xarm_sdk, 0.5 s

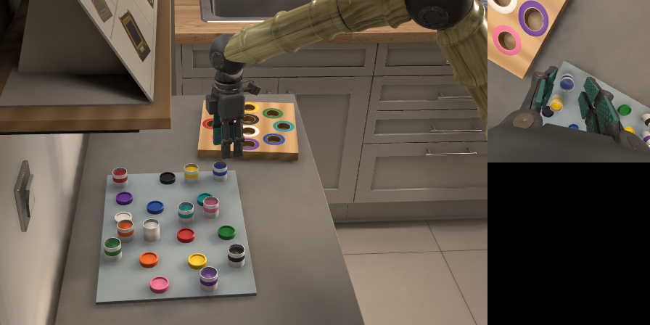R 656 -567 963, -1 0 -100, 0 100 0, 50. Camera 1083 715 1833, -28 -78 -56, -95 32 3
arm.set_servo_cartesian([656.4, -567.4, 962.7, 179.8, -0.7, -179.9])
arm.set_gripper_position(381)

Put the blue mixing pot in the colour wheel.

arm.set_servo_cartesian([675.0, -565.4, 935.9, 180.2, -0.2, -179.9])
